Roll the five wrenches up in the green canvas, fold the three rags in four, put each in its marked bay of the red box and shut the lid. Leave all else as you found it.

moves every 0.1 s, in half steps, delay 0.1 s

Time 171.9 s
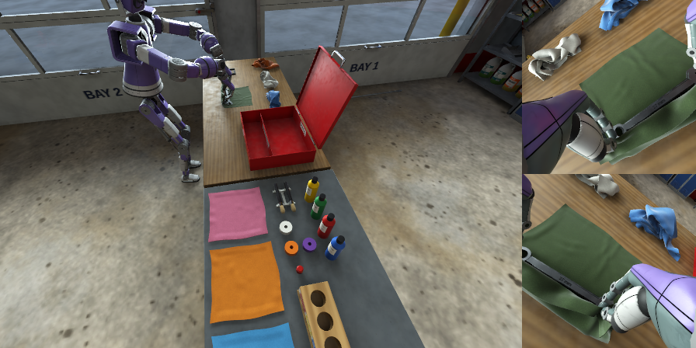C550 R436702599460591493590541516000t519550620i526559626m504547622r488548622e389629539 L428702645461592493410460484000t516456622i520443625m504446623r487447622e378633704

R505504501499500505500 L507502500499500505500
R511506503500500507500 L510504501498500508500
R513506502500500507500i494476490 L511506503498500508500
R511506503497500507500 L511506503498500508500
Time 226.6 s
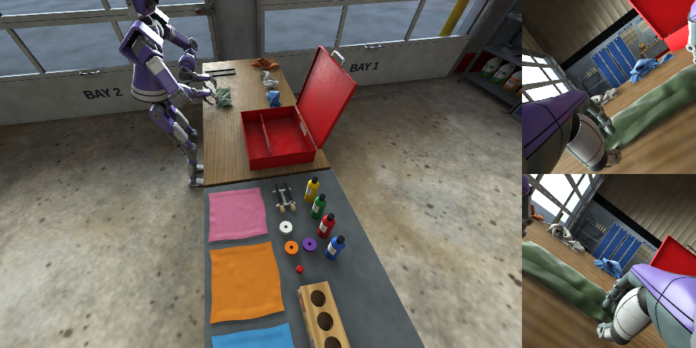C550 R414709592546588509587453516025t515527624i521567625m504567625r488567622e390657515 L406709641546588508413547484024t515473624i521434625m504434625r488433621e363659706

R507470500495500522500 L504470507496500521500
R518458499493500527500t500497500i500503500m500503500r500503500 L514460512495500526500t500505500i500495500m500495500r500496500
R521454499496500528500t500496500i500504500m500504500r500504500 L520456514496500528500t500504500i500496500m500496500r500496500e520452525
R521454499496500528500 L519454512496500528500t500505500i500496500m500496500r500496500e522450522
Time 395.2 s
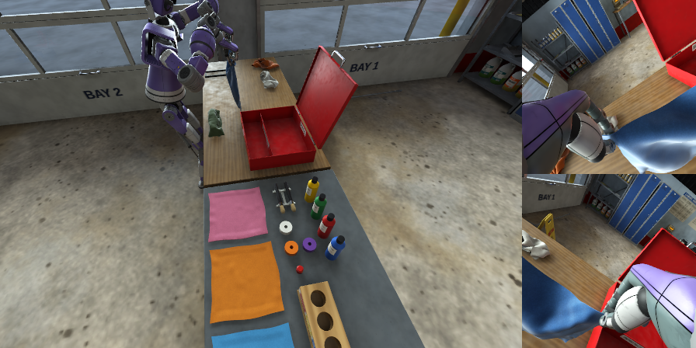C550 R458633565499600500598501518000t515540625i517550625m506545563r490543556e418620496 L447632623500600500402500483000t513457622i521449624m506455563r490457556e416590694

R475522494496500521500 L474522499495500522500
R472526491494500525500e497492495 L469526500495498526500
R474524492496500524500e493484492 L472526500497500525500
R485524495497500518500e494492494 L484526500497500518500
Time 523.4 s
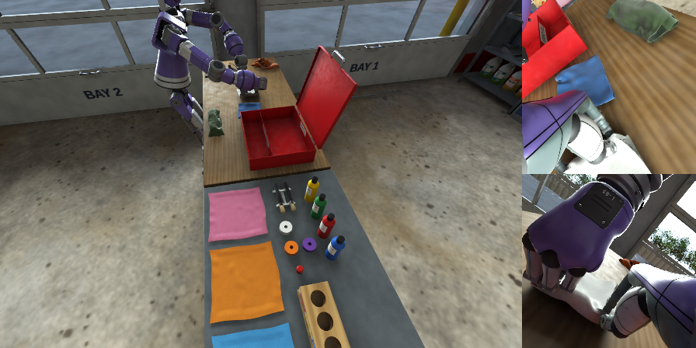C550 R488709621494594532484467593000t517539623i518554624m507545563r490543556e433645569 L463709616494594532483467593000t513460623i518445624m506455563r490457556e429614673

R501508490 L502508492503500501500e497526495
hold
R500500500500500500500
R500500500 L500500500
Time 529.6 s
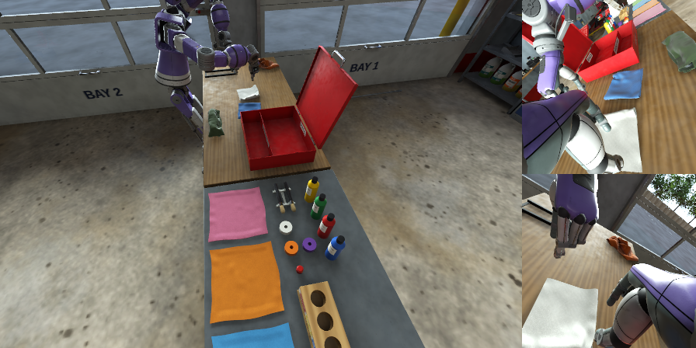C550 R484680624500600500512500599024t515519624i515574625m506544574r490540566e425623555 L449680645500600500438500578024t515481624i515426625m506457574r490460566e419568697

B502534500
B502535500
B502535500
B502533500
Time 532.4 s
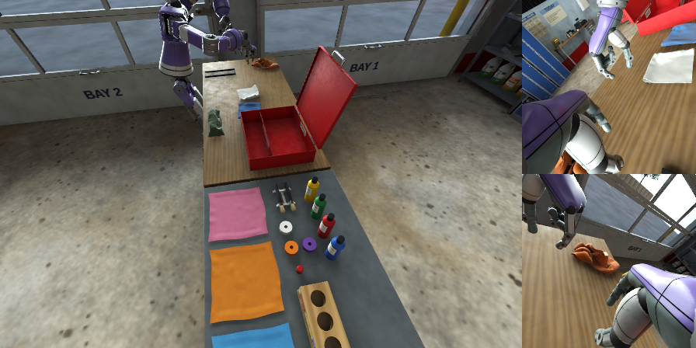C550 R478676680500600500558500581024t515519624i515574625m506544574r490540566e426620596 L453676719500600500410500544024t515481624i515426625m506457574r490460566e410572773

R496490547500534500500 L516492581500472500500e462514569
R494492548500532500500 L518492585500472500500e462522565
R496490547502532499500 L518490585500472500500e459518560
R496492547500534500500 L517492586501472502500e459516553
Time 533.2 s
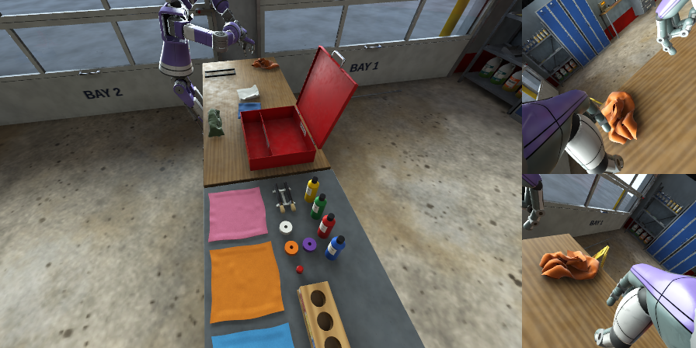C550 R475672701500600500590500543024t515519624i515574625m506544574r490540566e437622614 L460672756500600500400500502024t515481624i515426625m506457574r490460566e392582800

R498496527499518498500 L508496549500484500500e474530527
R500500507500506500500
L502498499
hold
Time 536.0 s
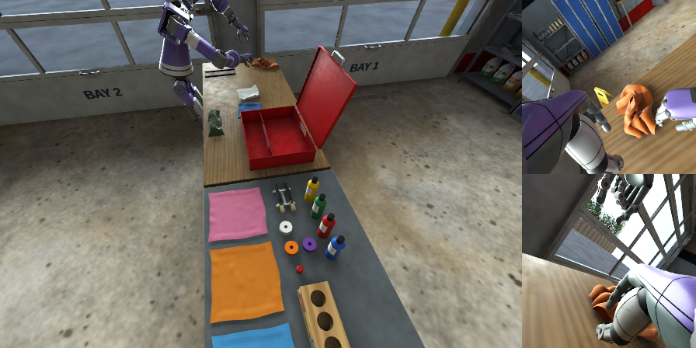C550 R473708738527588540549452573015t515526625i515567625m506544574r490540566e429654632 L462671764500600500400500493024t515481624i515426625m506457574r490460566e386588807

hold
R504502507
R511504514
R513504518
R513504518
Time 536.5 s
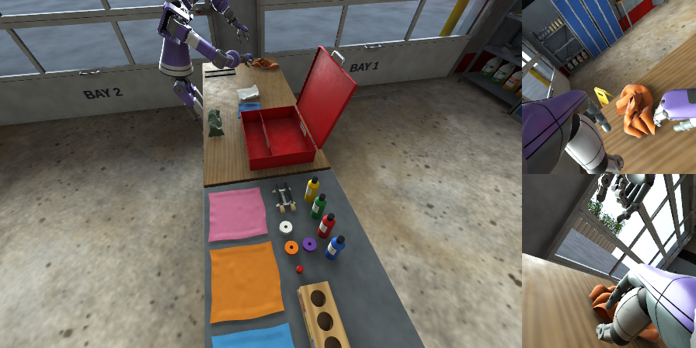C550 R474708739527588540549452573015t515526625i515567625m506544574r490540566e429655634 L462671764500600500400500493024t515481624i515426625m506457574r490460566e386588807

R513504518
R511504519
R513504518
R512504516
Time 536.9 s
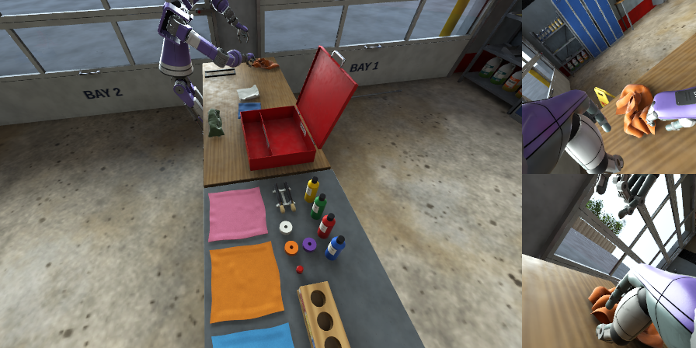C550 R477709743527588540549452573015t515526625i515567625m506544574r490540566e430655639 L462671764500600500400500493024t515481624i515426625m506457574r490460566e386588807

R511504514
R508502514
R508502509
R508502509
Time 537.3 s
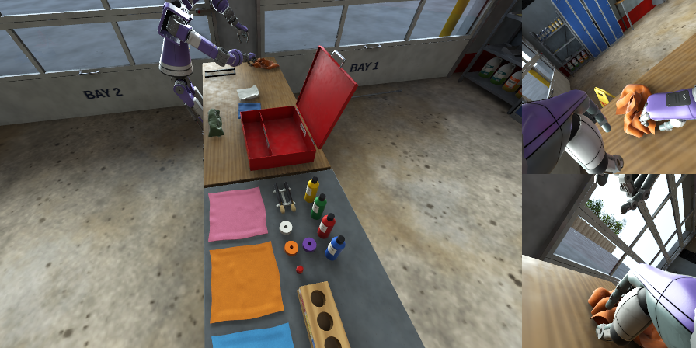C550 R479710747527588540549452573015t515526625i515567625m506544574r490540566e430655644 L462671764500600500400500493024t515481624i515426625m506457574r490460566e386588807

R508502509
R506502510
R506504510
R506504510
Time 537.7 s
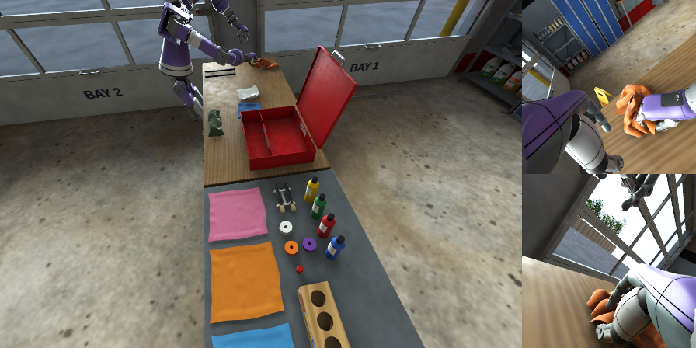C550 R481711749527588540549452573015t515526625i515567625m506544574r490540566e431655647 L462671764500600500400500493024t515481624i515426625m506457574r490460566e386588807

R504502507
hold
hold
hold
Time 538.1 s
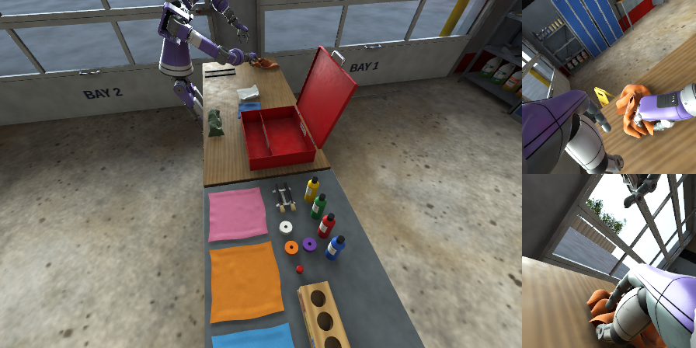C550 R482711751527588540549452573015t515526625i515567625m506544574r490540566e430655649 L462671764500600500400500493024t515481624i515426625m506457574r490460566e386588807

R499500498501500502500t500501500i500501500
Rt500508498i500494499m500500499r500500499
R498500497t501516496i502486497m500500497r500500497
Rt502519494i503482494
R498500497t501515495i502486495m500500497r500500497
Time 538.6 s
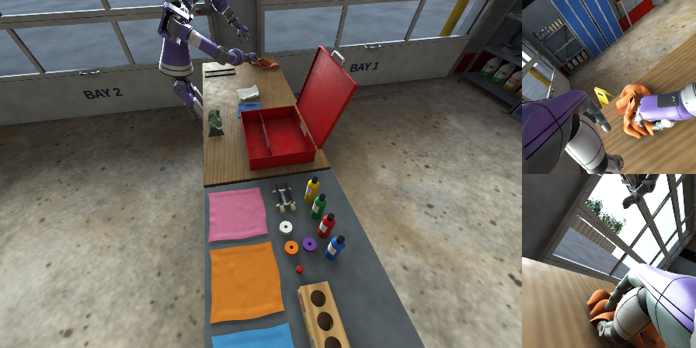C550 R481711750526588540549452573004t516534623i516561624m506544573r490540565e431655648 L462671764500600500400500493024t515481624i515426625m506457574r490460566e386588807

Rm500500497r500500497
R499500498m500500497r500500497
R499500498t501509497i501491497m500500497r500500497
R498500497t501510497m500500497r500501497
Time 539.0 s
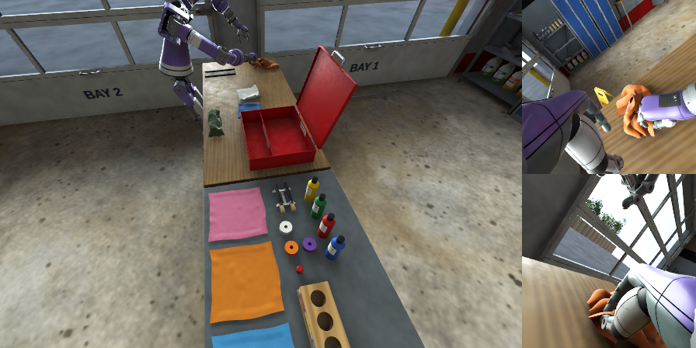C550 R481711750526588540549452573000t516540621i517555622m507544569r490540561e430655648 L462671764500600500400500493024t515481624i515426625m506457574r490460566e386588807

Ri502490497m500500497
R499500498t501511496i502489496m500500497r500501498
R499500498t501512496i502488496m500500497r500501498
R499500498m500501498
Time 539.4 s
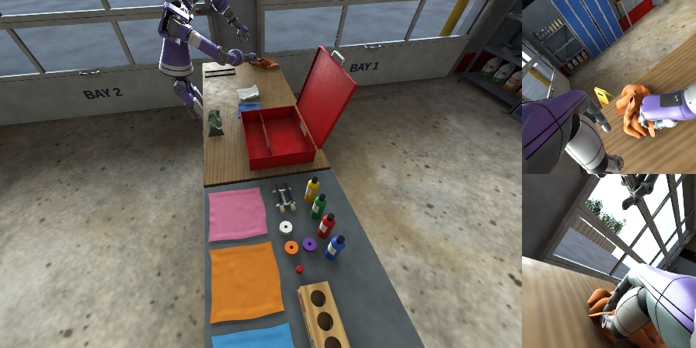C550 R481711749526588540549452573000t516541622i517555623m507544565r490542558e430655647 L462671764500600500400500493024t515481624i515426625m506457574r490460566e386588807

Ri502488495r500501499
Rt501513495i502487495m500501499
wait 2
Rt502514495
hold
Ri503486495
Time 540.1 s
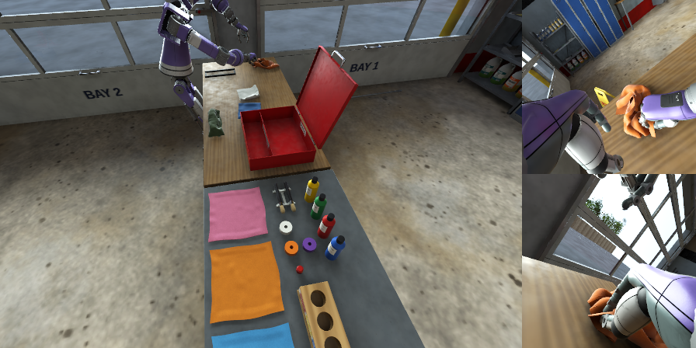C550 R480711749526588540549452573000t515541622i516555624m507545563r490543556e430655647 L462671764500600500400500493024t515481624i515426625m506457574r490460566e386588807

Ri503486494
Rt501515494
Rt501515494i501485493
R499494498e507492496
R498488497e510488489
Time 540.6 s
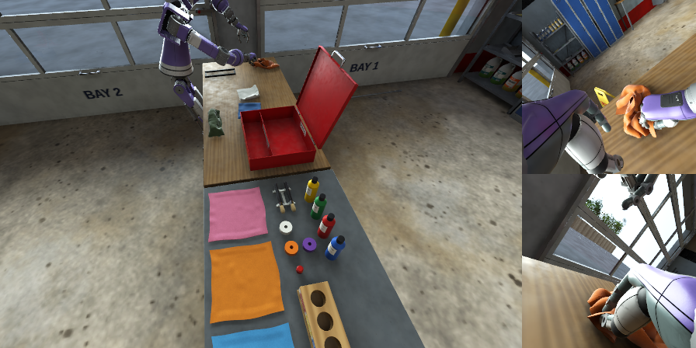C550 R481711749526588540549452573000t516541623i518554624m507545563r490543556e430655647 L462671764500600500400500493024t515481624i515426625m506457574r490460566e386588807

R497484495i503486494e507488489
R495482496499500498500e507488489
R496480498
R495484496
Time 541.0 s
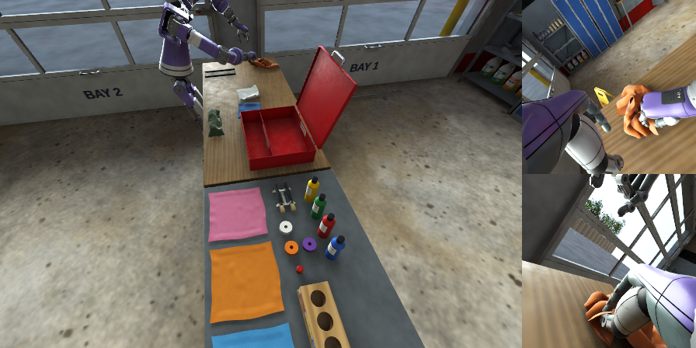C550 R480707748527588540549452573000t516541623i518554624m507545562r490543556e432652644 L462671764500600500400500493024t515481624i515426625m506457574r490460566e386588807

R497476495497500502500
R492472491491500505500
R490468487491500508500
R490468487489500509500
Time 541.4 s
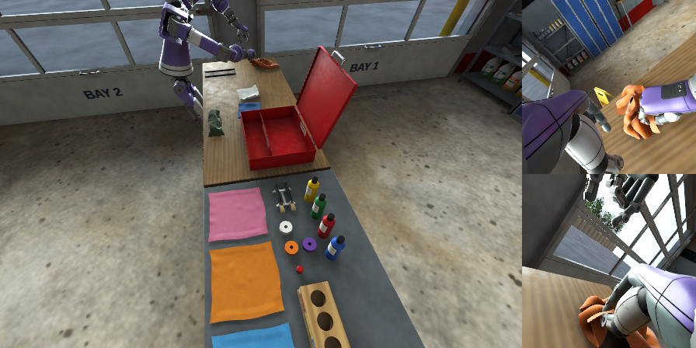C550 R479703746526589537550455574000t516541623i518554624m507545562r490543556e436646642 L462671764500600500400500493024t515481624i515426625m506457574r490460566e386588807

R490468487488500507500
R490468487488500507500
R490468487489500509500
R488468488489500509500e517438501
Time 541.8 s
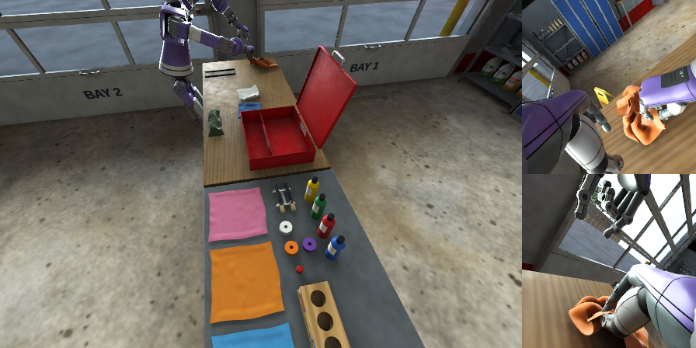C550 R476696743521593529552464577000t516541623i518554624m507545562r490543556e440635640 L462671764500600500400500493024t515481624i515426625m506457574r490460566e386588807

R491480494e511456503
Re505480501
R500500500
hold
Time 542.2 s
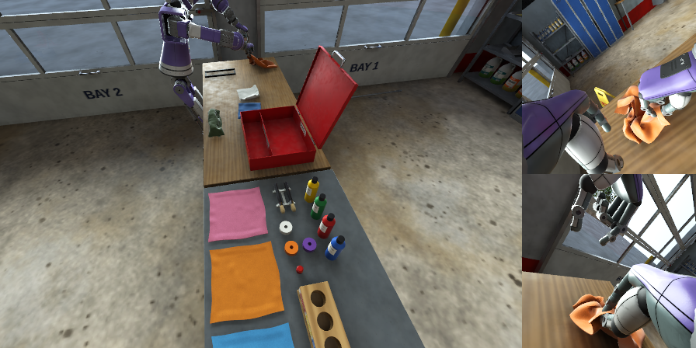C550 R474692741517595525554470579000t516542622i518554624m507545562r490543556e443626641 L462671764500600500400500493024t515481624i515426625m506457574r490460566e386588807

hold
hold
R500500500
Ri501486494
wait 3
Ri501486494
hold
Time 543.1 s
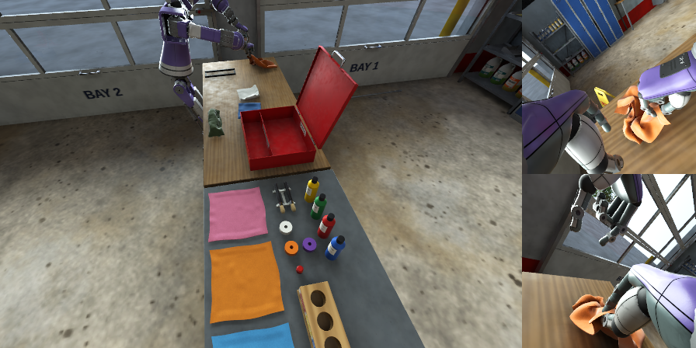C550 R475691741517595525554470579000t514542622i518553624m507545562r490543556e443626641 L462671764500600500400500493024t515481624i515426625m506457574r490460566e386588807

hold
Rt503514495
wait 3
Ri501486494
hold
Rt504514494
hold
Lt500499500
R498484492499502505500 L497500502494502501500i500501500e489510509
R495460480500504512500 L492500507482508501500i499500500e470526523
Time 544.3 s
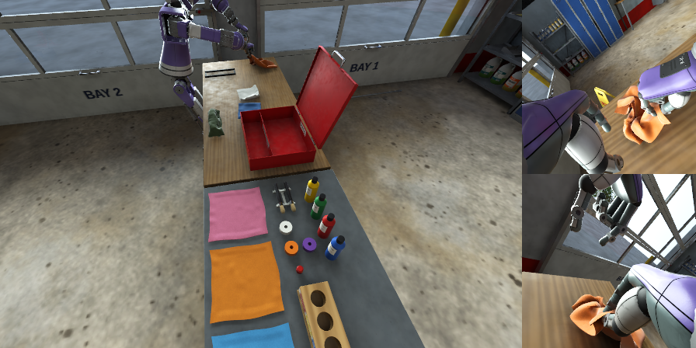C550 R474691741517595525554470579000t513543622i517553624m507545562r490543556e443626641 L462671764500600499400500493024t515480624i515426625m506457574r490460566e386588807

R495444473499506514500 L490500511475512501500t500498500i500502500r500500499e458534530
R494442471499508517500 L490502511473512502500t501493499i501506499m500500498r500499498e458534528
R492442472500508519500 L491500508473512502500t500498500i500502500m500499500r500499500e462534523
R494442471501508518500 L492500510473512502500t500501500i500499500r500500501e463532520
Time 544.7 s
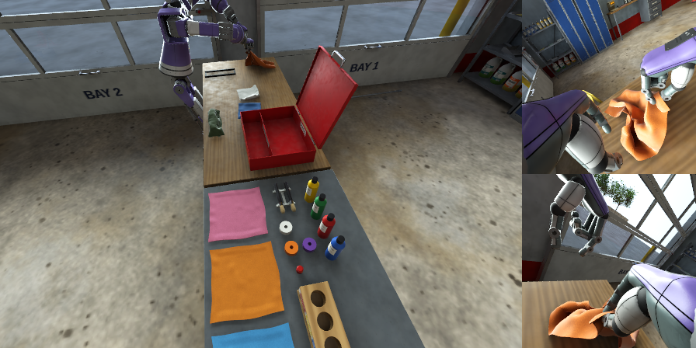C550 R473679735507597524561477576000t513543622i517553624m507545562r490543556e444615636 L459671765498598481400498501018t515476624i516429625m507457573r490460565e378595812

R494446471500508516500e495450473 L490504511475512501500i499499501m500500501e470536516
R494442471499506517500e493450474 L492502510474512499500t500501500i500499500e472538515
R492444472499506517500i503485494e490448476 L491502508473512502500t500497500i500502500e477536512
R495438473500508516500 L492498510473512502500t500500501i500501500
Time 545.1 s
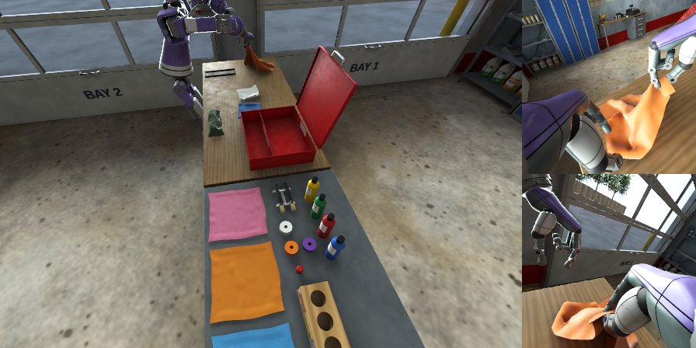C550 R471667729496597524568485572000t513543622i517553624m507545562r490543556e443603630 L457672767495593463401498511021t515478624i515428625m507457574r490460566e371602816

R494444471503508517500 L490502503473512502500t500498500i500503500r500500499
R493442469507510515500t503515494i501485493 L491504494474510504500t499500500i500501500
R490442468508512514500 L493502485475510506500t500499500
R489442469508512514500e479474461 L494502483475510508500
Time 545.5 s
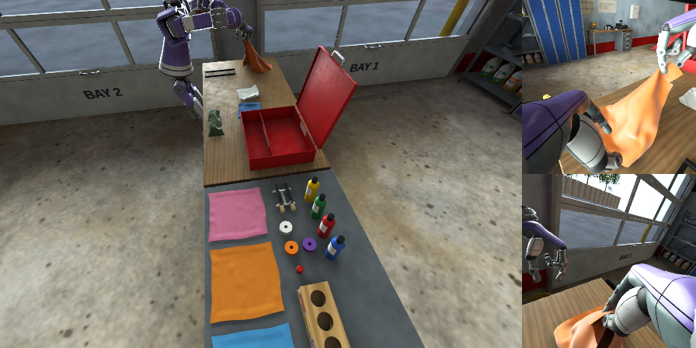C550 R469655723488596527573490568000t514542623i517553624m507545562r490543556e439594623 L455671767490585448402499518018t515476624i515430625m507457574r490460566e369609817

R490442471509512515500e477474462 L493502485475510508500i500501500r500500501
R491442470509512515500 L493502485474510507500t500499500
R491442470508510514500 L493504485474510507500t500496499i500503499
R490444468508510514500 L493504485474510507500t500499500i500501500
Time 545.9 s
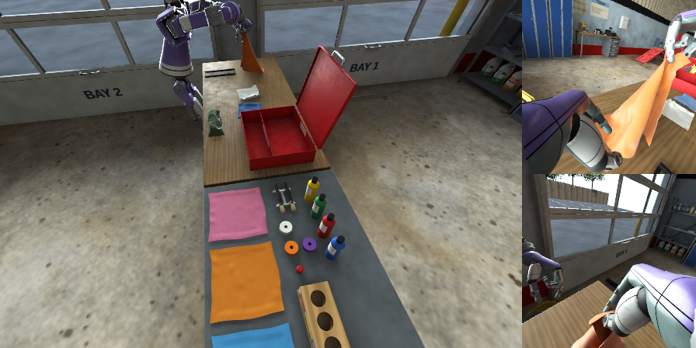C550 R467641716480591536581495559000t513542623i517553624m507545562r490543556e435589614 L454671762480570432404498527017t515476625i515430625m507457574r490460566e371614816

R490444468508512514500 L493502485475510506500t500497500i500502500r500500499e512534493
R490442468508512514500 L492502484475510506500t500494499i500506499m500500498r500500498e514540492
R491446473509512511500 L494504483475510508500t500499500i500501500m499500500r500500499e514538489
R491450477510510508500 L497502476477510512500t500502500m500500501r500500501e520536486
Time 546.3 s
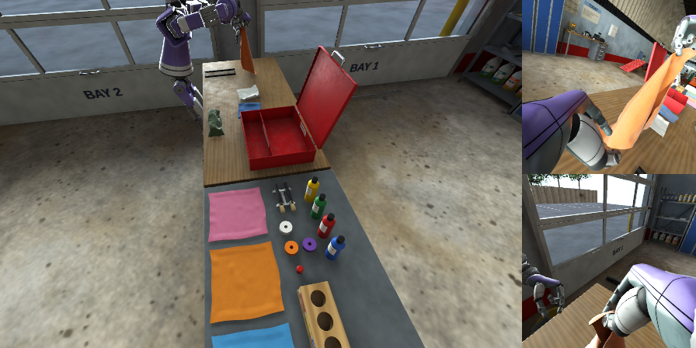C550 R464628709474586544586500551000t513542623i517553624m507545562r490543556e429587606 L452671758471555422406500535010t515471624i515435625m507457573r490460565e374621814

R493452481510510505500 L499500475478510511500r500500501e518534484
R491454482509510504500 L498502473478510511500t500501500e517536482
R490452480508508505500 L498502473478510511500t500497500i500502500e519538481
R490454480508508505500 L496502474478508511500t500493499i500507499m500500498r500500498e518538480
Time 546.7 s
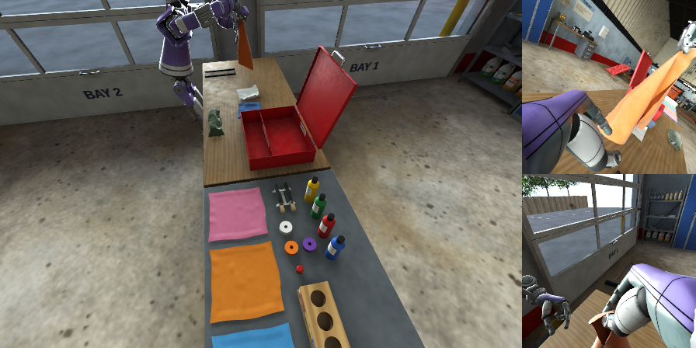C550 R462617705475582552590500544000t513542623i517553624m507545562r490543556e424585600 L451671752461538416409499542014t515473624i516432625m507457574r490460566e379629811

R493454481509510504500 L497500476478508511500t500498500i500502500m499500500r499500500e515538479
R492450479509510504500 L498500473478510511500t500502500i500499500r500500501e518538475
R493468485505506504500 L499504479484508508500m500500501r500500501e515530482
R497484495 Le505512492
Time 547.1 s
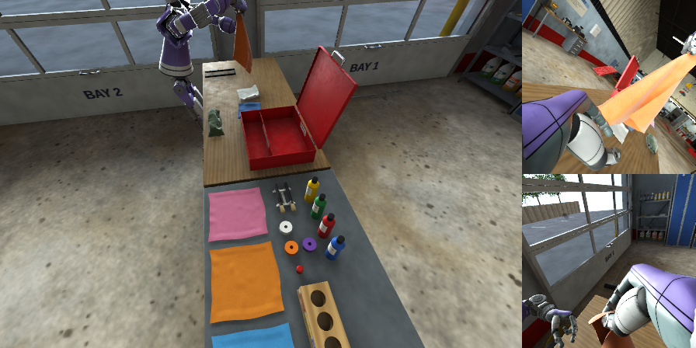C550 R461607701476577559593500538000t513542623i517553624m507545562r490543556e420584595 L450670747453522415412500548010t515471624i516435625m506457574r490460566e383637806

L499500498i499499500
hold
hold
hold
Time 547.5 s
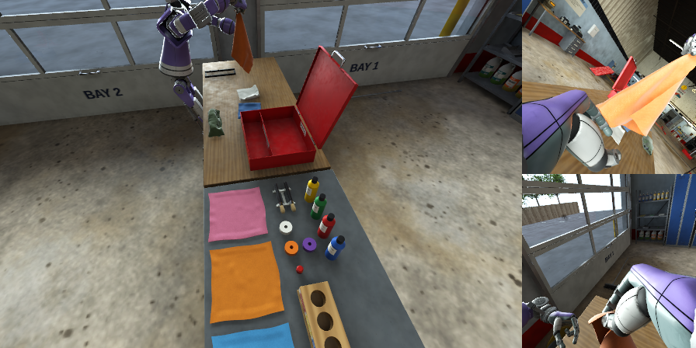C550 R461606701476577559593500537000t513542623i517553624m507545562r490543556e419584595 L450670746452520414413500549012t515472624i515434625m506457574r490460566e383639805

R503500501500488500500 L500500500500498500500
R505500501500474500500 L499500498500496500500
R508502502500468500500 L498498497e488508503
R508500502500468500500 L498498497500496500500e487512501
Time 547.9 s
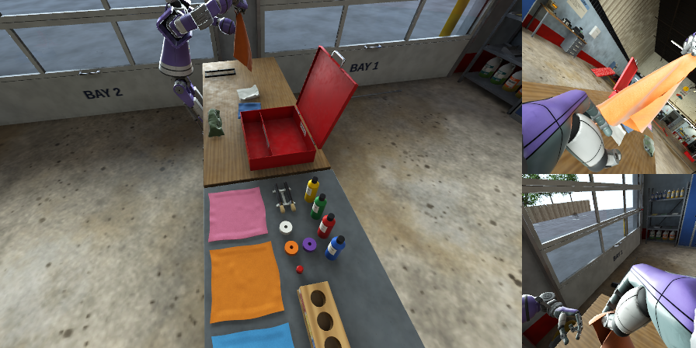C550 R461606701469577555587500549000t513542623i517553624m507545562r490543556e421585596 L450670746454520414412500547012t515472624i515434625m506457574r490460566e382639806

R505500501503470501500 L498498497500496500500e487508501
R504500502503470501500 L498496497500496500500e489504502
R505502501500468500500 L498500497500496500500e489506502
R507500503500468500500 L498498497500496500500e489506502
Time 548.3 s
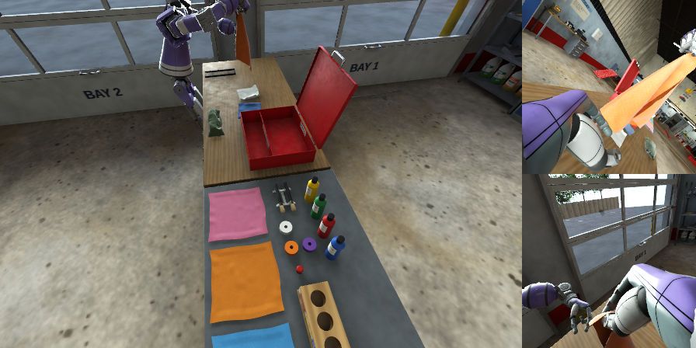C550 R462606701456577547573500568000t513542623i517553624m507545562r490543556e426589599 L450670745456520412411500545012t515472624i515434625m506457574r490460566e380641806

R507500503500468500500 L498498497500496500500e488506503
R505500504500470500500 L498498497500496500500e489506502
R505502504500470500500 L498498497500496500500e489508502
R504500502500468500500 L496498498e489506502
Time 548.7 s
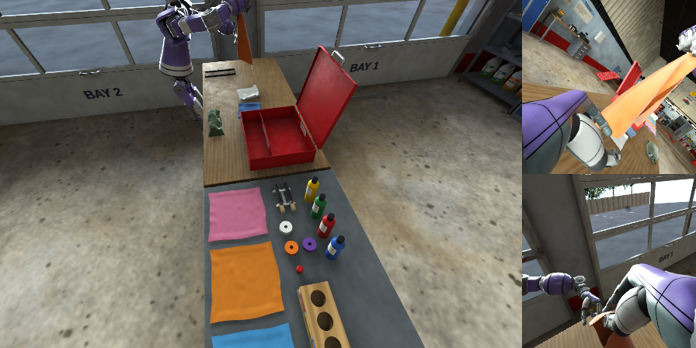C550 R463606701447577536555500583000t513542623i517553624m507545562r490543556e431592606 L449669744459520411409500542012t515472624i515434625m506457574r490460566e377642807

R505502504500468500500 L496500498500496500500e489508502
R505500504500470500500 L498498497500496500500e489506502
R504500502500470500500 L498498497498496501500e491506501
R504500502500468500500 L498498497498496501500e489506502
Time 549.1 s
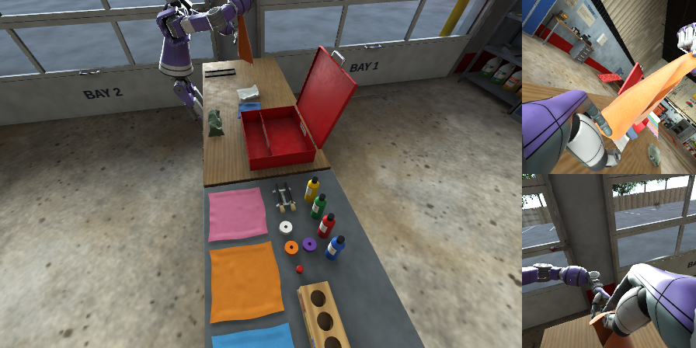C550 R463606701440577522534500594000t513542622i517553624m507545562r490543556e437593616 L449669743461520410408500539012t515472624i515434625m506457574r490460566e375644807

R505500504500468500500 L498498497500496500500e489506502
R505502504500470500500 L498498497500496500500e488508500
R503500505500470500500 L498496497500496500500e490506499
R502500503500470500500 L498498497e490506499
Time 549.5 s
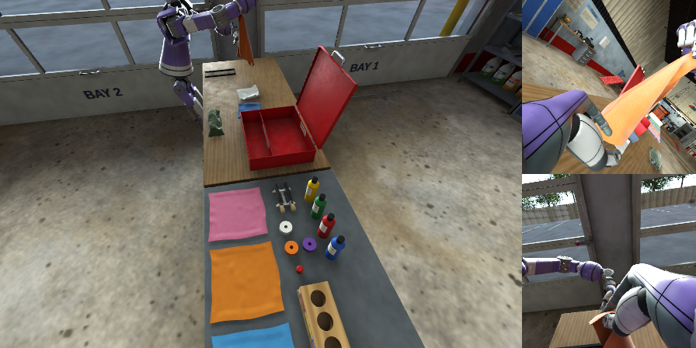C550 R464606701436576508511499599000t513542622i517553624m507545562r490543556e441594627 L449668743464520409407500536012t515472624i515434625m506457574r490460566e373645807

R501500502498482501500 L499500498500498500500
R501502502498494501500
hold
hold
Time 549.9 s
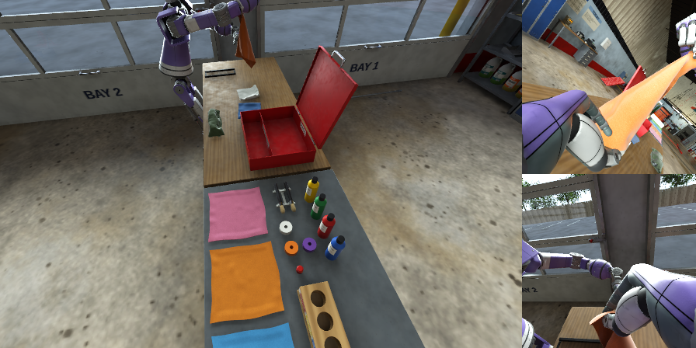C550 R465606701435576500500499600000t513542622i517553624m507545562r490543556e442593636 L448668742465520408406500535012t515472624i515434625m506457574r490460566e371646807

R499500498502512503500
R501500497505524509500 L500500500
R501502495506528510500e494526448
R501502495506528510500
